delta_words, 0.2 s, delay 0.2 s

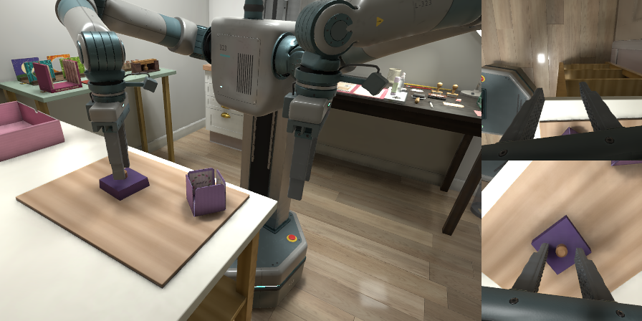R -266 342 581, 0 100 0, 15 0 -99, 45. L 121 278 444, 0 100 -1, -39 -1 -92, 60. Camera 404, 2 47 88, 100 -4 0

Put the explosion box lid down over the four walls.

R down 11 away 1 tipaway 0 L right 0
